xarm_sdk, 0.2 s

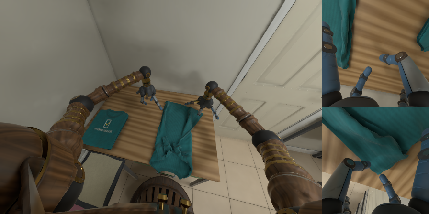R 763 -224 838, -1 0 -100, 92 -39 -1, 44, tips 0 -32 179, 146 0 158, 0 32 179, -146 0 157. L 732 238 918, 0 0 -100, -86 51 0, 40, tips 0 30 179, 145 0 159, 0 -30 179, -145 0 159. Base. Head 11 49. Camera 115 15 1595, 64 12 -76, 18 -98 0
right.set_servo_cartesian([762.5, -224.0, 837.7, -179.6, 0.1, 67.0])
right.set_gripper_position(190)
right.move_thumb(0.0, -31.7, 178.7)
right.move_index(145.8, 0.0, 157.5)
right.move_middle(0.0, 31.6, 178.8)
right.move_ring(-145.7, 0.0, 157.5)
left.set_servo_cartesian([732.2, 238.0, 918.1, 180.0, 0.1, -120.9])
left.set_gripper_position(174)
left.move_thumb(0.0, 29.8, 178.7)
left.move_index(144.6, -0.1, 158.9)
left.move_middle(0.1, -29.7, 178.6)
left.move_ring(-144.8, 0.0, 158.7)
base.move(0.0, 0.0, 0.0)
head.move(10.6, 49.0)

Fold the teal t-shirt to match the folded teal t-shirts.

right.set_servo_cartesian([764.4, -221.6, 824.8, -179.9, -0.1, 64.5])
right.move_thumb(0.0, -31.4, 178.6)
right.move_index(145.7, 0.0, 157.5)
right.move_middle(0.0, 32.0, 178.9)
right.move_ring(-146.0, 0.0, 157.2)
left.set_servo_cartesian([732.3, 238.0, 917.9, 180.0, 0.1, -120.9])
left.move_thumb(0.0, 29.3, 178.3)
left.move_index(146.4, -0.1, 157.0)
left.move_middle(0.1, -30.1, 178.8)
left.move_ring(-146.4, 0.0, 157.9)
base.move(-0.1, 0.0, 0.0)
